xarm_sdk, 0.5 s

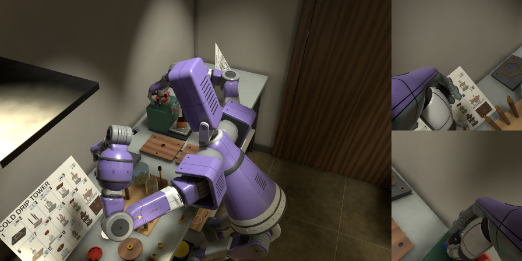R 564 -397 214, 0 0 -100, 96 28 0, 17, tips 15 32 125, 24 64 126, 6 63 125, -10 40 66. L 419 251 384, 0 0 -100, -99 15 0, 43, tips 15 -18 124, 24 -75 126, 6 -76 125, -10 -40 66. Base. Camera -247 980 1313, 30 -71 -64, -92 -39 1
right.set_servo_cartesian([564.5, -397.0, 213.6, 179.8, 0.2, 106.3])
right.set_gripper_position(148)
right.move_thumb(15.4, 31.7, 124.6)
right.move_index(24.3, 63.7, 126.0)
right.move_middle(6.0, 63.1, 125.4)
right.move_ring(-9.8, 40.4, 65.9)
left.set_servo_cartesian([418.5, 250.5, 384.3, -179.8, -0.1, -98.6])
left.set_gripper_position(378)
left.move_thumb(14.6, -17.7, 124.0)
left.move_index(23.6, -75.1, 125.6)
left.move_middle(6.1, -75.6, 125.1)
left.move_ring(-9.9, -40.2, 66.2)
base.move(0.0, 0.0, 0.0)

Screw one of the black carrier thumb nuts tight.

right.set_servo_cartesian([564.0, -397.0, 213.2, 179.8, 0.2, 96.2])
right.set_gripper_position(5)
right.move_thumb(17.5, 58.0, 113.8)
right.move_index(21.9, 48.0, 120.6)
right.move_middle(6.0, 51.0, 119.4)
right.move_ring(-9.8, 40.5, 61.9)
left.set_servo_cartesian([418.3, 250.4, 384.4, -179.8, -0.1, -98.6])
left.set_gripper_position(373)
left.move_thumb(14.7, -18.6, 124.0)
left.move_index(23.6, -74.5, 125.6)
left.move_ring(-9.9, -40.2, 66.3)
